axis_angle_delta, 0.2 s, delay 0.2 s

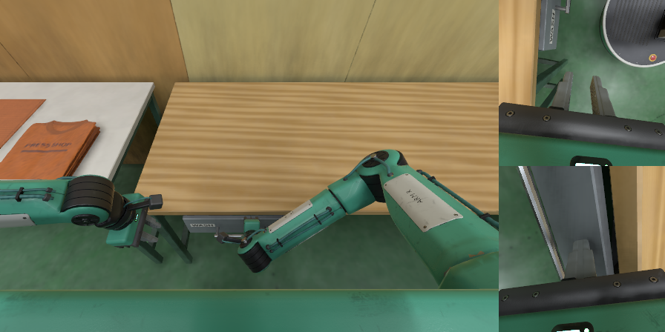R 441 4 736, 67 8 -73, 74 -3 67, 0. L 343 251 929, 9 -20 -98, -100 -1 -9, 25. Base. Head 0 52. Camera 128 3 1487, 61 0 -79, 0 -100 0

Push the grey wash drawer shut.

right position: 2.0 -0.4 0.3; rotation: -0.31 -0.86 -0.41 1.8; gripper: 0.0
left position: 0.0 0.0 0.0
base: 0.0 0.0 0.0
head: -0.1 0.0
